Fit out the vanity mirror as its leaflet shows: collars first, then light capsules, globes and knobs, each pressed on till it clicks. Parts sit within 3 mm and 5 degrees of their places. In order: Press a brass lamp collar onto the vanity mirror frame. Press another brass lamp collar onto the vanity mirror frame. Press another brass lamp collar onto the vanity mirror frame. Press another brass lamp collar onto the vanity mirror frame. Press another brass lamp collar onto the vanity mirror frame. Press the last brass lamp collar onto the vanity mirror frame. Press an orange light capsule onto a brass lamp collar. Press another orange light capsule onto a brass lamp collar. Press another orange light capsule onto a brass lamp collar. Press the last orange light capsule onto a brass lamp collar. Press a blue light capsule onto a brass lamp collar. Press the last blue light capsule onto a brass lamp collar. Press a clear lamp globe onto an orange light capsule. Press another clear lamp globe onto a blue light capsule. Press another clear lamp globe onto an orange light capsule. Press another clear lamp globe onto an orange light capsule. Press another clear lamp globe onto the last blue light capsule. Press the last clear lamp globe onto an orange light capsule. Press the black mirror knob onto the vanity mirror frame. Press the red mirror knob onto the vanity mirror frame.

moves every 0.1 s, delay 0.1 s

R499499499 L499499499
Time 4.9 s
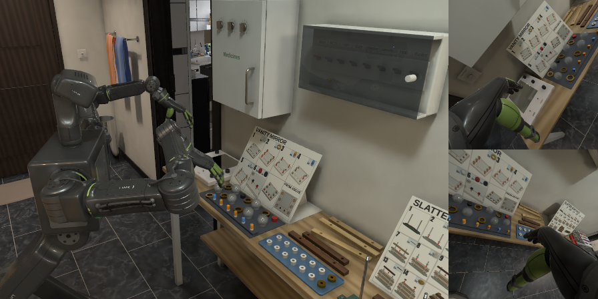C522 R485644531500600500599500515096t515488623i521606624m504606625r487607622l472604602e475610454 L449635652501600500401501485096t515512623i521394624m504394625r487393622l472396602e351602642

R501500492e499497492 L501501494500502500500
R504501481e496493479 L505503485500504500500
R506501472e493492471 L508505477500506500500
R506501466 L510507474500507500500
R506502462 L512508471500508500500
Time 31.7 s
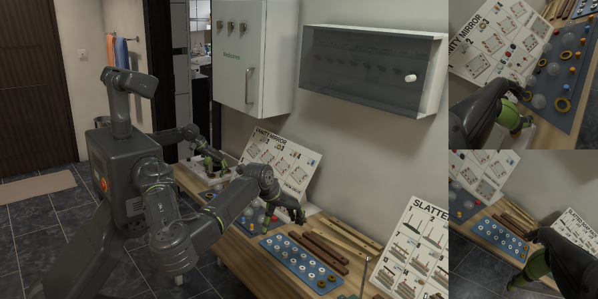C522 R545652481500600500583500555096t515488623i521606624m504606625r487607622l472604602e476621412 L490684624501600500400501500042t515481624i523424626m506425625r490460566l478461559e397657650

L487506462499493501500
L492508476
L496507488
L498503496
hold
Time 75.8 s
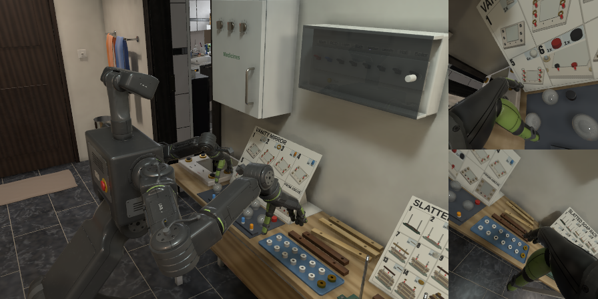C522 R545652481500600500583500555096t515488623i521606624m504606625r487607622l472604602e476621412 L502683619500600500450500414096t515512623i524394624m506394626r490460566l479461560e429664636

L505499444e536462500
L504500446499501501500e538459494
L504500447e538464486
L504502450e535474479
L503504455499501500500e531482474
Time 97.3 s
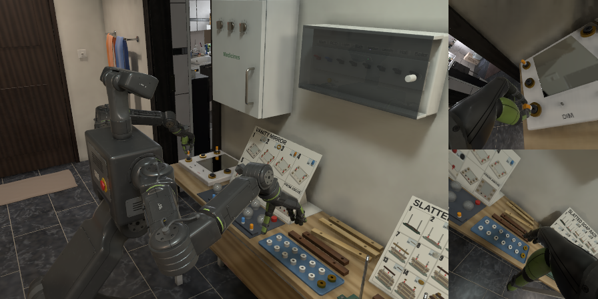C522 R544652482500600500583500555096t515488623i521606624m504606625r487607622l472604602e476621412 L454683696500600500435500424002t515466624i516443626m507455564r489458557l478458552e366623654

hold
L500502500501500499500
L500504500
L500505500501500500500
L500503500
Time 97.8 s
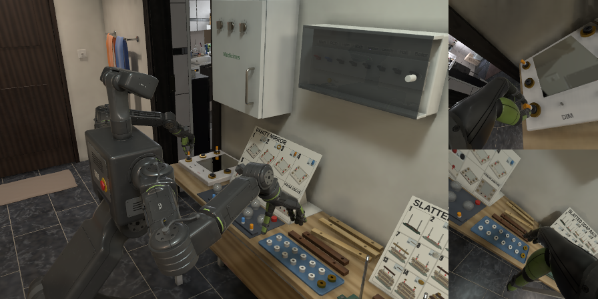C522 R544652482500600500583500555096t515488623i521606624m504606625r487607622l472604602e476621412 L454685696501600501435501424002t516466624i516443626m507455564r489458557l478458552e366624654

L500503500
L500503500
L500502500
L500501500
hold
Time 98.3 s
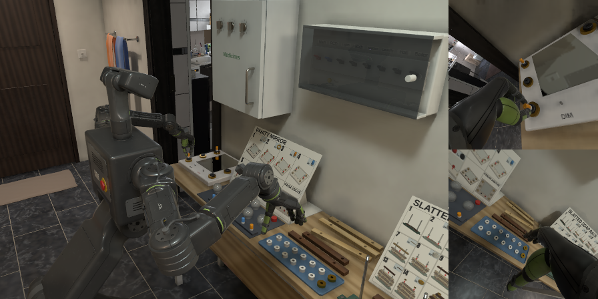C522 R544652482500600500583500555096t515488623i521606624m504606625r487607622l472604602e476621412 L455686696500600502435501424002t516466624i516443626m507455564r489458557l478458552e367624654

L500500500
hold
hold
L500502500
L500505500
L500505500
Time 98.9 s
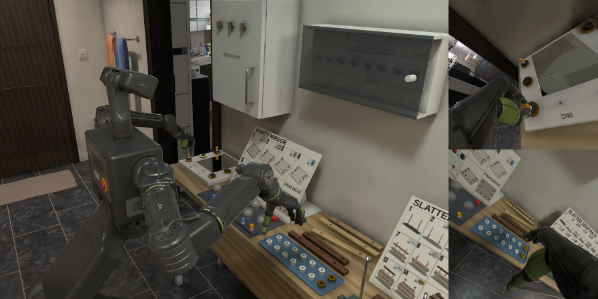C522 R544652482500600500583500555096t515488623i521606624m504606625r487607622l472604602e476621412 L455687696500600502435502424002t516466624i516443626m507455564r489458557l478458552e367624654

L500504500
hold
L500502500
L500500500
L500498500
L500497500
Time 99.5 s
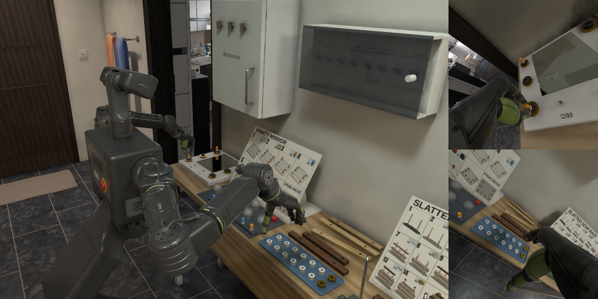C522 R544652482500600500583500555096t515488623i521606624m504606625r487607622l472604602e476621412 L454688696500600502435501424002t516466624i516443626m507455564r489458557l478458552e367624654

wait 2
L500499500t500495499i500504499
L500500500t500499500i500501500
Lt500502500i500498500
Lt500504500i500496500
Lt500504500i499496500
Li499495500m500500501r500500501l500500501
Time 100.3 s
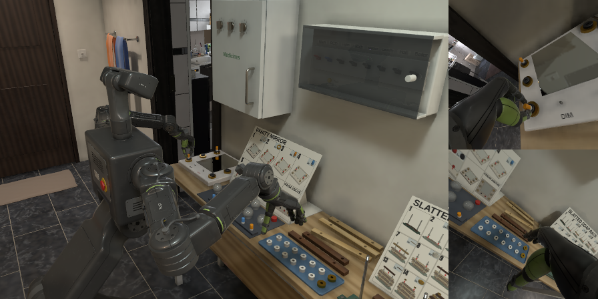C522 R544652482500600500583500555096t515488623i521606624m504606625r487607622l472604602e476621412 L454688696500600502435501424008t516470625i516439626m507455564r489458557l478458552e367624654

Lt500501500m500501505r500500502l500502504
L500497500m500500504r500502506l500501503
L500490500499500500500m500501506r500501504l501502504
L502483496m500500504r500500504l500500503
L508481485499501501500m500500502r500499503l501500502
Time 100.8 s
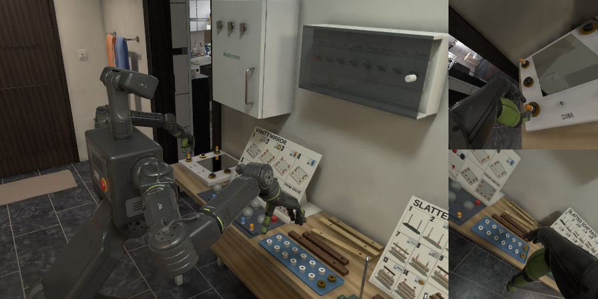C522 R544652482500600500583500555096t515488623i521606624m504606625r487607622l472604602e476621412 L455684696500600501435501424010t515471625i515435626m507456570r490459562l478460557e366624654

L514483473499502501500m499500502r500500502l501500502
L519490461500503500500m499500502r500500502e507496504
L522495454e512496504
L524498451500502500500m500500502r500501501l500501501
L524500451499503500500
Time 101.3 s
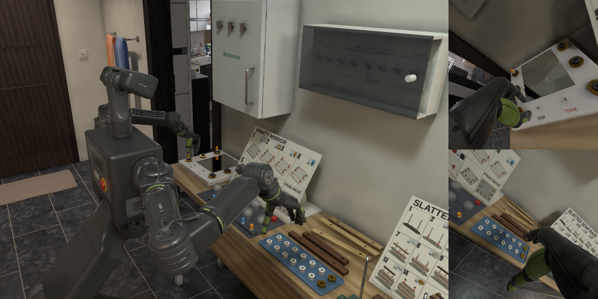C522 R544652481500600500583500555096t515488623i521606624m504606625r487607622l472604602e476621412 L465679675500600501432501426010t515471625i515435626m506456573r490459565l479461559e372622656

L523500452499503500500r500501501
L523499452500503500500
L523499452500503500500e535499505
L523500452e538498504
L523499453499502501500e542499502
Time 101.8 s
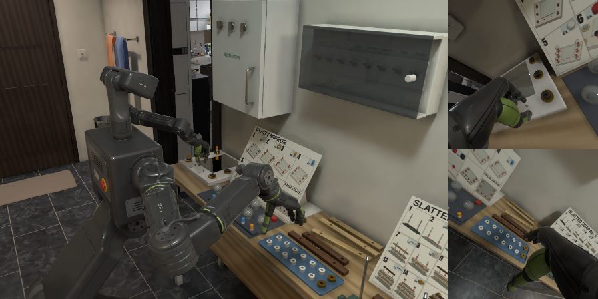C522 R544652481500600500583500555096t515488623i521606624m504606625r487607622l472604602e476621412 L478679649500600500429501430010t515471625i515435626m506456574r490460566l478461559e388622659

L523500453500503501500e545502499
L523499453500503500500e545502497
L523499452500503500500e547502494
L523499452500503500500e548501491
L523500452499503500500e548501487
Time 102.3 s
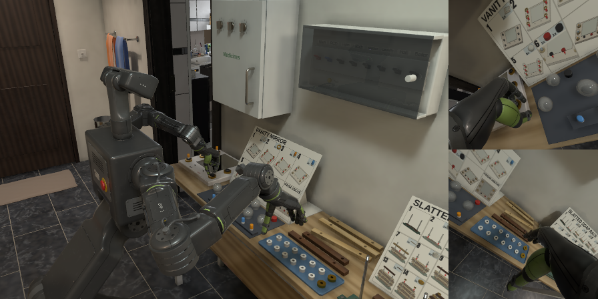C522 R545652481500600500583500555096t515488623i521606624m504606625r487607622l472604602e476621412 L491679622500600500425500434010t515471625i515435626m506456574r490460566l478461559e414623656

L522500453499503500500e548502482
Re500499499 L522499453500503500500e548501479
L523499453500503500500e547502475
L522500453500503500500e545502471
L523498452500503499500
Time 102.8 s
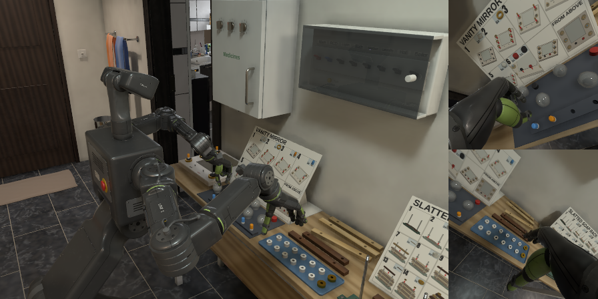C522 R545652481500600500583500555096t515488623i521606624m504606625r487607622l472604602e476621412 L504679596499600500422500438010t515471625i515435626m506456574r490460566l478461559e440624644

L522499453500503499500
L522500453
L523499452500502500500e534501461
L522498453500503500500e531500458
L522499452500503499500e528501456
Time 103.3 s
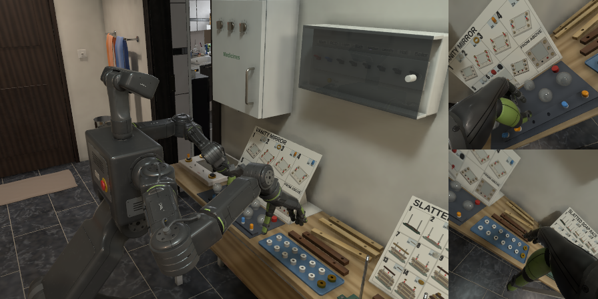C522 R545652481500600500583500555096t515488623i521606624m504606625r487607622l472604602e476621412 L517679570499600500419500441010t515471625i515435626m506456574r490460566l478461559e459625623

L522501452500503499500e524501456
L521503455e520508455
L519509460499502499500e514520459
L514515469499502499500
L508516483
